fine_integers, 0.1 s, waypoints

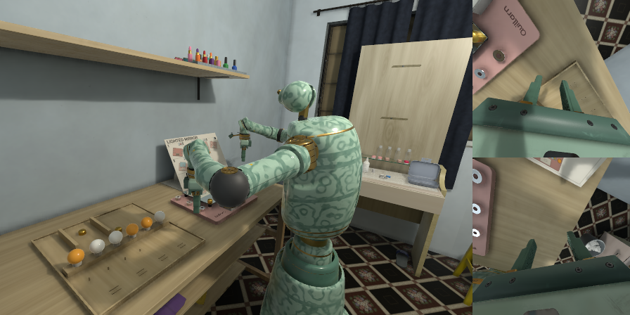R 457 -305 144, 0 -1 -100, 34 -94 1, 62. L 433 318 107, -1 0 -100, -41 91 0, 36. Base. Camera 66 972 500, 31 -91 -26, -94 -34 5
45706,-30468,14388,30889,5420,31,6158,43336,31797,10738,6504,-30647,34,3634,0,0,0

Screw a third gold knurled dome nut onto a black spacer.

45761,-30489,14433,30879,5419,25,6158,43818,40742,10840,14896,-27611,-67,3634,-7,-9,-8
